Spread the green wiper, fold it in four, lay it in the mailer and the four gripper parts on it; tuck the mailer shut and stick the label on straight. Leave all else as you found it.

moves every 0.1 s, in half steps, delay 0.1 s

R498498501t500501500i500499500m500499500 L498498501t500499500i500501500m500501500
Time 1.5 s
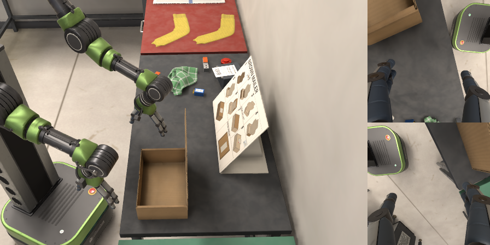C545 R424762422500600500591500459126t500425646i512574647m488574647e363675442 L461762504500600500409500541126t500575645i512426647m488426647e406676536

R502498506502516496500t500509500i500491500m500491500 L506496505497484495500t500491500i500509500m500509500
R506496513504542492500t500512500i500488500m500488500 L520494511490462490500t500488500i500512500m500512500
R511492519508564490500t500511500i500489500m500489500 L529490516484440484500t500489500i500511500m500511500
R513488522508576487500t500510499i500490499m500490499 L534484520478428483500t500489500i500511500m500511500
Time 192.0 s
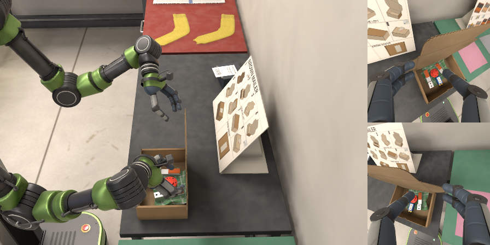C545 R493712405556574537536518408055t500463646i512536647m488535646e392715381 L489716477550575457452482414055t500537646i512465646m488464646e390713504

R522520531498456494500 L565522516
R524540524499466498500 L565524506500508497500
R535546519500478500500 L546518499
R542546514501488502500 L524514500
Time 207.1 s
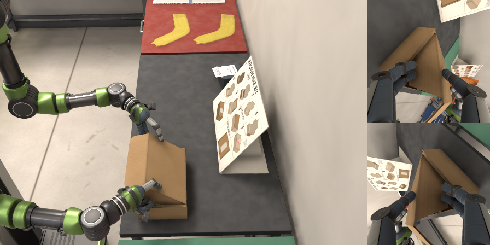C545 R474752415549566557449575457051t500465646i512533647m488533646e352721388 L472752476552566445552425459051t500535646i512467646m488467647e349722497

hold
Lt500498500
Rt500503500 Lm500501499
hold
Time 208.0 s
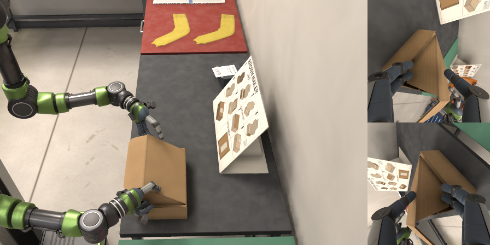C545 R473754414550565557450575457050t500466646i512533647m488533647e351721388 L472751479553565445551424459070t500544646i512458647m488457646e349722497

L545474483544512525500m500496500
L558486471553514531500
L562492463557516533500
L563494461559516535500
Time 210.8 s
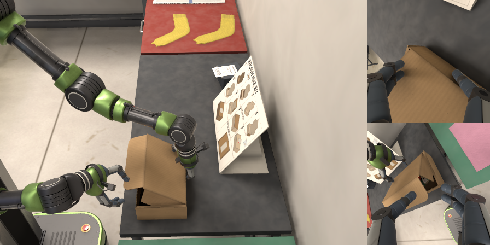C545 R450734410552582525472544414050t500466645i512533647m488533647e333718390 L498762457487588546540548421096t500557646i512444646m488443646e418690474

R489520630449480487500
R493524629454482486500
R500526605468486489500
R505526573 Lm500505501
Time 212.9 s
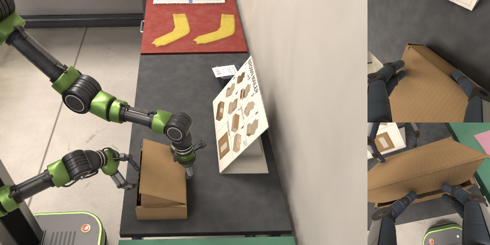C545 R456759439566575502490512401049t500467645i512533647m488534647e341720378 L497763458489590543543543421095t500557646i512444646m488446647e413696477

Lm500501500
hold
hold
Lm500500501
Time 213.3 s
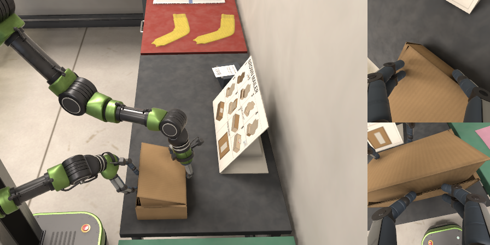C545 R455764438567574502490511401050t500466646i512533647m488534647e340720378 L496763458494593536549534420095t500557646i512444646m488446646e409700479

hold
R498496501 Lm500500501
R480492499 L491510501494498495500m500499501
R458484496 L491512504491496491500
R438472475t500499500 L489514505488496489500
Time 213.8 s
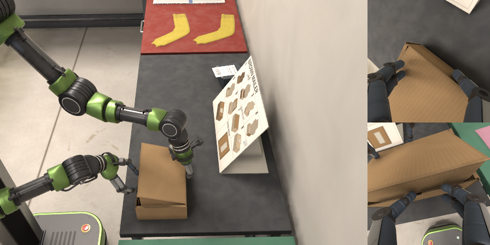C545 R454764438567574502490511401050t500466646i512533647m488534647e340719377 L496763458494593536549534420095t500557646i512444646m488446646e409700479

R428460450 L489512505486496488500
R432456435t500500499 L489510505486498488500m500499500
R442458431 L490510507486498488500
R456462433t500501500 L493510507486498488500
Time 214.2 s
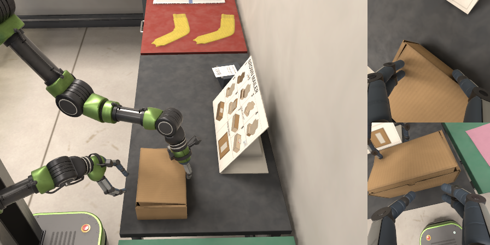C545 R444759432567574502490511401051t500465646i512533647m488534647e329716371 L496765458499595530552526419096t500557646i512444646m488444647e404704481

R469468439 L495512506488500489500
R483478458 L496510505490500492500
R491488477 Lm500501501
hold
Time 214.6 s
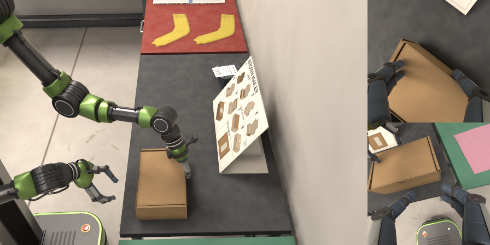C545 R438753422567574502490512401050t500466646i512533647m488534647e318712372 L495766458504597524553518417096t500557646i512444646m488443646e400707483

hold
hold
Lm500502501
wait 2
L505490507m500503501
L514470510
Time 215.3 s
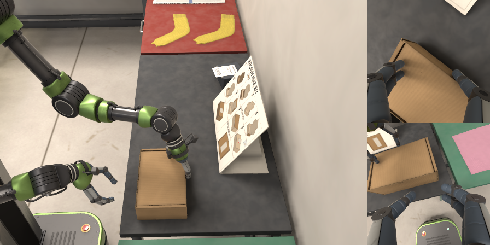C545 R438753420567574502490511401050t500466646i512533647m488534647e317711373 L495766458504597524554518418096t500557646i512444646m488443646e400707484

L518446515
L513432515m500500499
L504448512499500498500m500499499
L500470507
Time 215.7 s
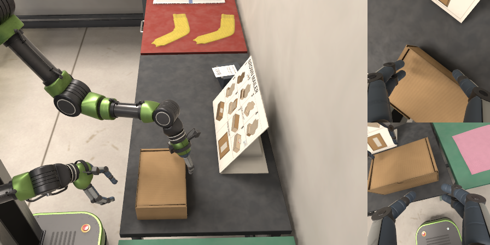C545 R438753421567574502490511401050t500466646i512533647m488534647e317711373 L498759460505597523554517417095t500557646i512444646m488446647e402706484

hold
Lm500499500
L500498500
hold
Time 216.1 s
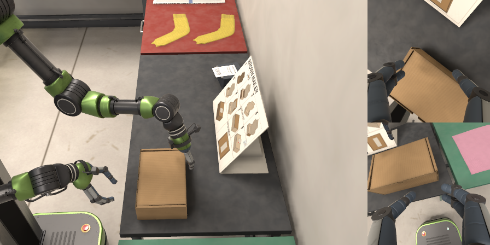C545 R438753421567574502490511401050t500466646i512533647m488534647e317711372 L498756461505597523554516417096t500557646i512444646m488445646e402706485

hold
R529466524509492509500t500505500i500496500m500495500 L480460527488510494500t500496500i500505500m500505500
R559432546518482515500t500512500i500488500m500488500 L462424554475518488500t500488500i500512500m500513500
R586404567524476520500t500512500i500488500m500487500 L441396576462524478500i500512500
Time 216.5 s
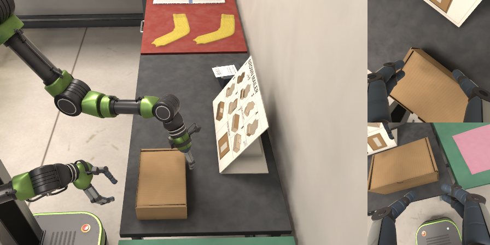C545 R438752421566575503490512401049t500467646i512532647m488533647e318712373 L498755461506597522553515417095t500557646i512445646m488445646e401707485

R592396575525472522500t500511500i500488500m500488500 L427388581457528469500t500489500i500512500m500513500
R593394574526472523500t500507498i500495499m500494499 L420388578457530459500t500488500i500512500m500512500
R594394571526472523500t500503500i500497500m500496500 L420388571461530452500t500488500i500512500m500512500
R594394568526472523500t500507497i500495498m500494498 L423392561464526445500t500488500i500512500m500512500
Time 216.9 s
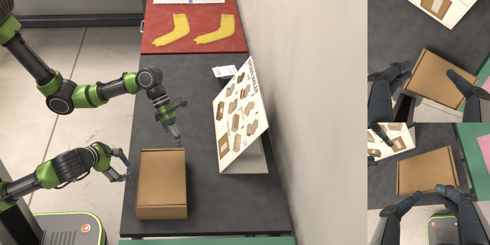C545 R453737433555580522502525403023t500480646i512520647m488520647e342720383 L488737473523597497540488409067t500543646i512459646m488460646e387715495

R589400567525472522500t500512496i500490497m500490497 L429400552466520445500t500488500i500512500m500512500
R563426548518480515500t500499500i500499500m500501500 L448428537476512458500t500488500i500512500m500512500
R533458526509488509500t500495502m500503501 Lt500494500i500504500m500503500
Ri500505502 L487484506t500492498i500505499m500505499
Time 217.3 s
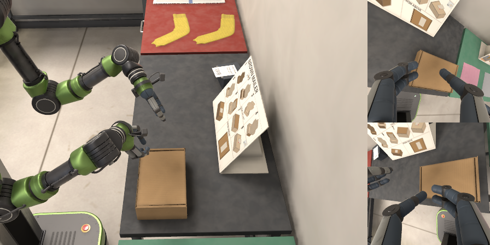C545 R467721444540582541512539409008t500488642i512513645m488513645e371721390 L477721482548584476521462410038t500529646i512473647m488473646e370720500

R500496500 Lt500496500i500503500m500503500
Lt500494498i500504499m500504499
Lt500487495i500511497m500511497
Lt500499500i500501500m500501500
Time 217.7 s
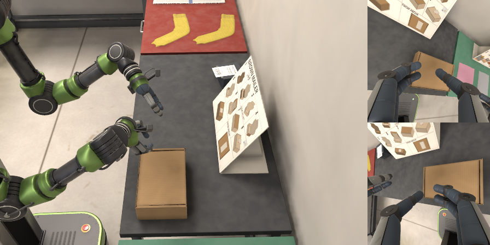C545 R468719445538582542513540410020t500481645i512518646m488517646e374720391 L476719482551582474519459411027t500522645i512477646m488478646e368720500

Lt500493498i500506499m500505499
L500500500t500506503i500497502m500497502
hold
hold
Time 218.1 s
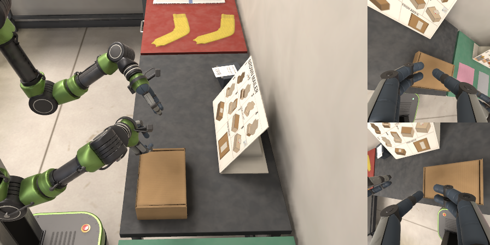C545 R469719446538582542513540410020t500481645i512518646m488517646e374720391 L476719482551582474519459411016t500515643i512483645m488483645e368720500

Lt500503501
hold
hold
B500504500
B500516500
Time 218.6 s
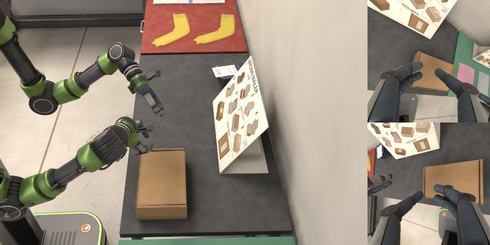C545 R469719446538582542513540410020t500481645i512518646m488517646e374720391 L476719482551582474519459411024t500521645i512480646m488480646e368720500

B501531500
B501543500
B501547500
B500543500
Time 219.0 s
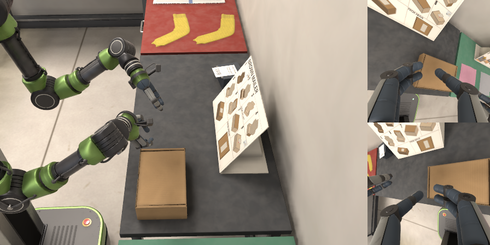C545 R468719455538582543513541410020t500481645i512518646m488518646e374720402 L476719492551582474519460411024t500521645i512480646m488480646e368720511

B500531500
B500515500
hold
hold
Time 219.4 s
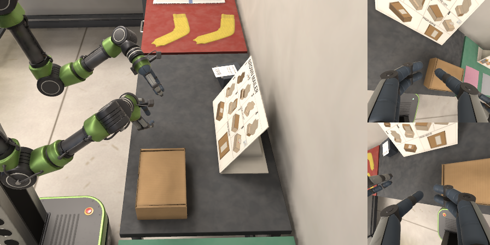C545 R467719472538582542514540409020t500481645i512518646m488518646e373720415 L475720509551581473519458411024t500521645i512480646m488480646e367720525

hold
hold
L498500514
hold
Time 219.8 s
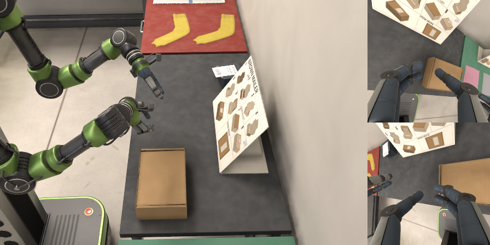C545 R468719468538582543513541410020t500481645i512518646m488518646e373720415 L476719505551582474519460411024t500521645i512480646m488480646e367720524

hold
hold
hold
R498502497 L498502497
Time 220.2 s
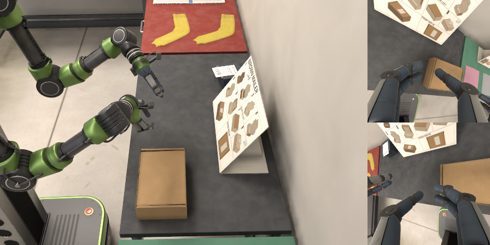C545 R468719470538582542513540409020t500481645i512518646m488518646e373720415 L475719507551582473519459411024t500521645i512480646m488480646e367720525

R498512501e503512500 L498512501e503512500
R498526501e503528500 L498526501e503528500
R498544501e503544500 L498544501e503544500
R497558500e497552500 L497558500e497552500
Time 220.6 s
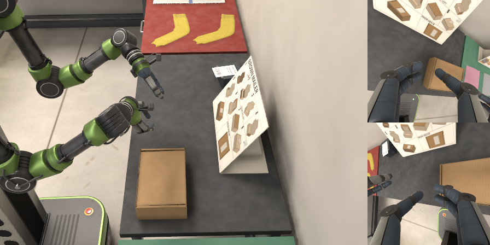C545 R468721470538582542513540410020t500481645i512518646m488518646e373722415 L475721507551582474519459411024t500521645i512480646m488480646e367722525

R499562498e497554500 L499562498e497554500
R497558500e497554500 L497558500e497554500
R497556500e500554500 L497556500e500554500
R497554500e500554500 L497554500e500554500
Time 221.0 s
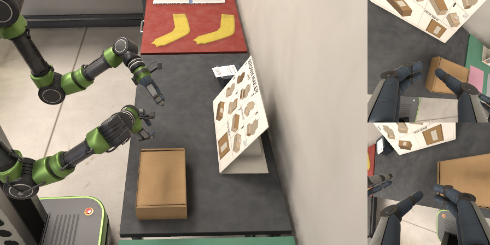C545 R468731470538582542513540410020t500481645i512518646m488518646e373730415 L476731507551582474519459411024t500521645i512480646m488480646e367730525

R497552500e503554500 L497552500e503554500
R499552498e503554500 L497552500e503554500
R499552498e503554500 L497552500e503554500
R497552500e503554500 L499552498e503554500
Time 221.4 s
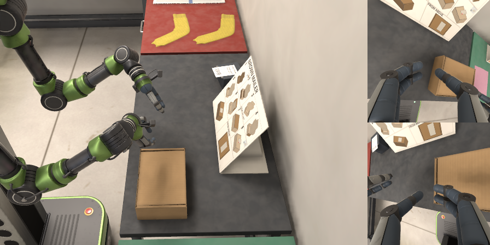C545 R468740470538582542513540410020t500481645i512518646m488518646e373739415 L475740507551582474519459411024t500521645i512480646m488480646e367739525

R497548500e504554502 L499548498e506554501
R497536500e508550501 L499536498e508550501
R498520501 L497520500
hold
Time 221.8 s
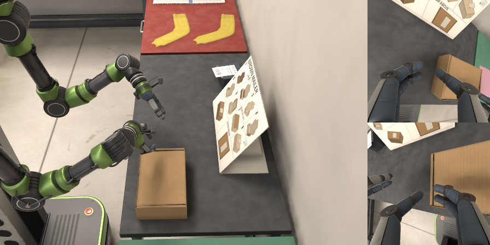C545 R468748470538582542513540410020t500481645i512518646m488518646e373748415 L475748507551582474519459411024t500521645i512480646m488480646e367748525

hold
hold
R512500458507506507500t500504500i500496500m500496500 L518508536523508491500
R527500417516512516500 L539516576545516483500
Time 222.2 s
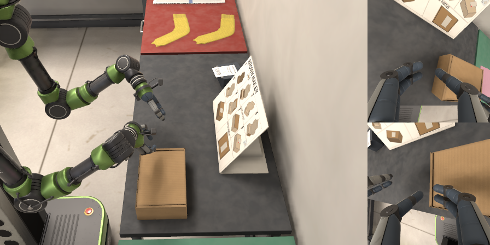C545 R468749470538582542513540410020t500481645i512518646m488518646e373750415 L475749507551582474519459411024t500521645i512480646m488480646e367750525

R539500385522518521500t500505500i500495500m500495500 L555520606564522477500
R543500377524520524500t500505500i500495500m500495500 L561524614570526475500
R543500374524522524500t500505500i500495500m500495500 L559522615573526475500
R543498374524522524500t500505500i500495500m500495500 L557522616572526477500
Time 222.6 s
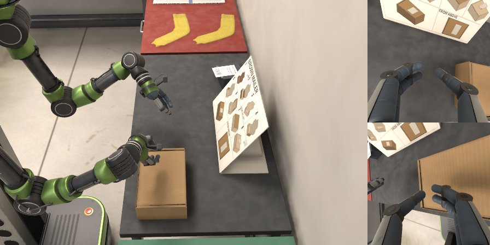C545 R473749455534581548502550414010t500486645i512513647m488513646e376749412 L483752521559581492506485401024t500521645i512480646m488480646e374749527

R541498374524522524500t500505500i500495500m500495500 L556522617572526477500
R541498374523520523500t500505500i500495500m500495500 L556520617572526477500
R542498375525520522500t500505500i500495500m500495500 L553520617573528475500
R541498381522520521500t500505497i500495498m500496498 L553520617573528475500
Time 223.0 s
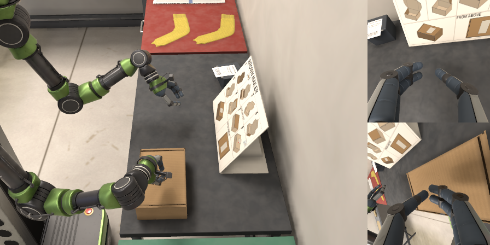C545 R480749435529578556484561423000t500491645i512508647m488507647e382748406 L493756541569571513492526404024t500521645i512480646m488480646e380747530

R528498414516514516500t500514493i500489495m500489495 L550520616574528477500
R513498452509508509500t500521487i500483491m500483491 L548518618573528478500
Rt500520489 L546518617573528478500
Rt500512494i500490495m500490495 L544518618573528478500
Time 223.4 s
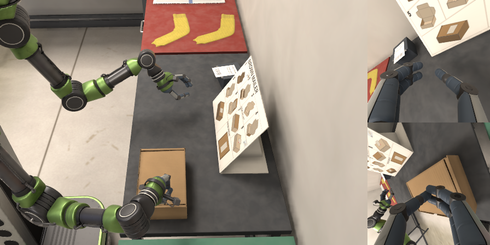C545 R486749419526574562471567431000t500498643i512503645m488503645e388745400 L503759561581552526483563424024t500521645i512480646m488480646e382746533

Rt500504498i500496498m500496498 L544518618573528478500
Rt500498502i500501501m500501501 L547516619573528478500
R500500500t500498501i500501501m500501501 L550520619571528479500
L555522616569526480500
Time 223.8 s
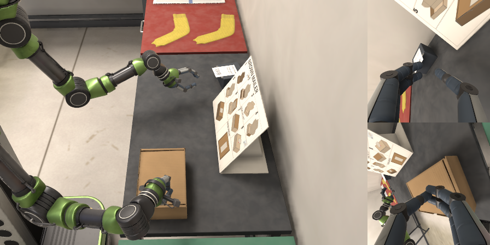C545 R486749419526574562471567432000t500497643i512503645m488503645e388745400 L511762580591530529483590459024t500521645i512480646m488480646e385744537

Rt500499500 L561530597556520485500
L561532572541514488500
L544524542523508494500
L524512520
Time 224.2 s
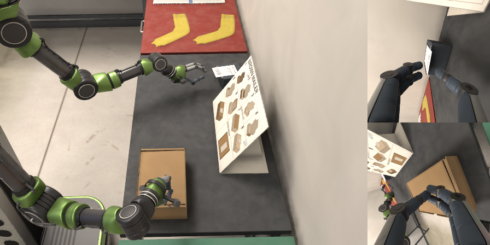C545 R486749419526574562471567432000t500496644i512504646m488504646e388745400 L519765596596514524488599490024t500521645i512480646m488480646e393739544

hold
hold
Rt500501500
hold
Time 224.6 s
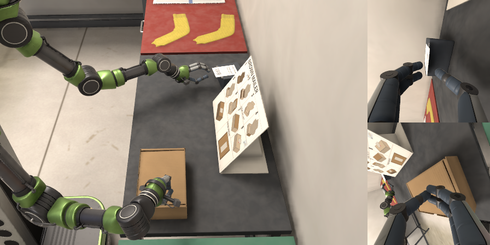C545 R486749419526574562471567432000t500495644i512504646m488504646e388745400 L524768600597511522489599498024t500521645i512480646m488480646e396737546

hold
L514500502
L526500506
R497498500 L537500508
L541500510500498497500
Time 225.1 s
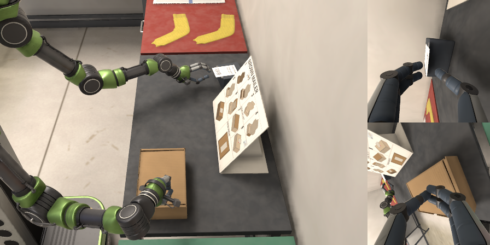C545 R486749419526574562471567432000t500496644i512504646m488504646e388745400 L526768600597511522489599497024t500521645i512480646m488480646e398735547

L543502509
Rt500501500i500499499m500498499 L540500508
L528498505
hold
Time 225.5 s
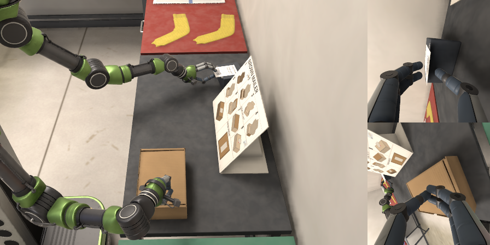C545 R486749419526574561471567432000t500496644i512504646m488504646e388745400 L533769602597510523491600498024t500521645i512480646m488480646e405729550

L503498500
Lt500496500i500504500m500504500
Li500505500m500505500
Lt500495500
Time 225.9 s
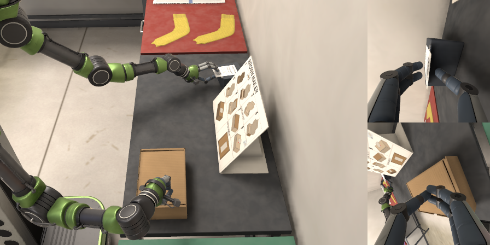C545 R486749419526574562471567432000t500496644i512504646m488504646e388745400 L535769602597510523491600498023t500521645i512480647m488481646e407727551

Lt500495500i500505500m500505500
Lt500495500i500505500m500505500
Lt500495500i500505500m500505500
Lt500495500i500505500m500505500
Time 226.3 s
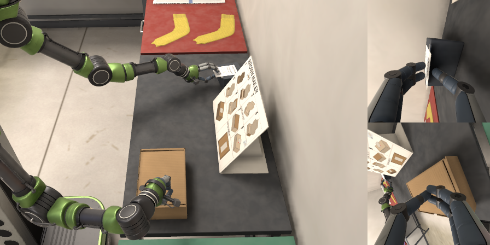C545 R486749419526574562471567432000t500496644i512504646m488504646e388745400 L535769602597510523491600498013t500515645i512485647m488486647e407727551

Lt500495500i500505500m500505500
Rm500499500 Lt500495500i500505500m500505500
Lt500495500i500505500m500505500
Lt500498499i500502499m500502499
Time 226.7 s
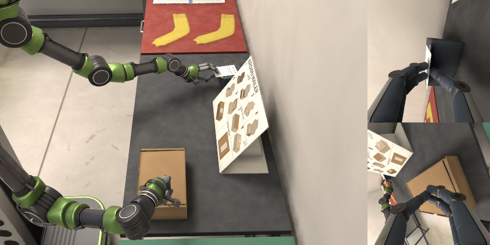C545 R486749419526574562471567432000t500496644i512504646m488504646e388745400 L535768602597510523491600498000t500509645i512491647m488491647e407727551

Ri500498500m500498499 Lt500490495i500508496m500509496
Lt500482489i500515492m500515492
Lt500479486i500518490m500519490
Lt500480487
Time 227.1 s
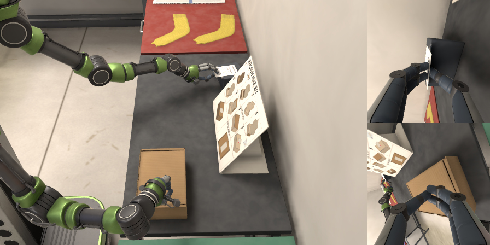C545 R486749419526574562471567432000t500496645i512504646m488504646e388745400 L535768602597510523491600498000t500506644i512493646m488493646e407727551

Lt500480488i500519491m500519490
Li500518491
L490496497500500503500
L475482493499500508500
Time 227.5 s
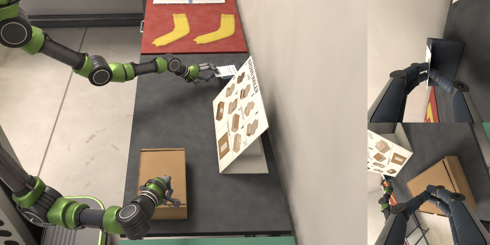C545 R486749419526574562471567432000t500496645i512504647m488504646e388745400 L535768602597509523491600498000t500505643i512493646m488493646e407727551

L456462489498500514500
L438438485495500518500
L434414486497500517500
L442408487496500515500
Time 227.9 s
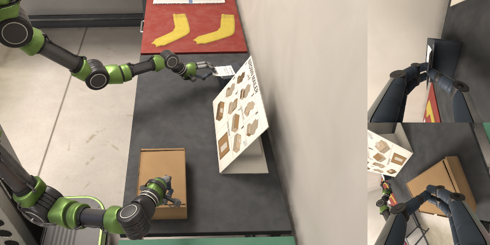C545 R486749419526574561471567432000t500496645i512504647m488504646e388745400 L530764601596516523484599496000t500505643i512494646m488494646e402732549

L451416486498500511500
L463428479497500507500
L469442466
L472454446500502503500
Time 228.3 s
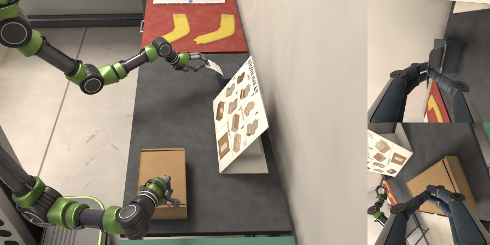C545 R486749419526574562471567432000t500496645i512504647m488504646e388745400 L522752599595523523478597495000t500505643i512494646m488494646e397735547

L469466424500504503500
L466478399500504503500
L463486382500504503500
L462494370500504503500
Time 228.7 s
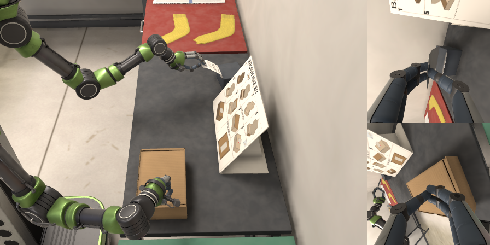C545 R486749419526574561471567432000t500496645i512504647m488504646e388745400 L517745588594525521475597494000t500505643i512494646m488494646e394739542

L462496366501506504500
L462498366501506504500
L462500366501506504500t500481490i500518491m500519490
L462500366498506504500
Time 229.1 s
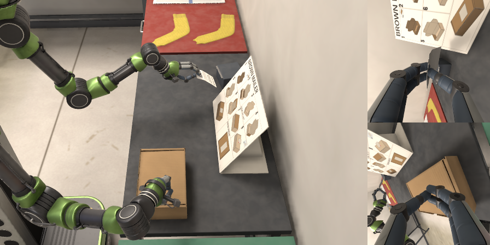C545 R486749419526574562471567432000t500496645i512504647m488504646e388745400 L511744566594528519473596495000t500505643i512494646m488494646e386744533

L462500366498506504500
L463498367498506504500
L462498366499506506500
L462498366
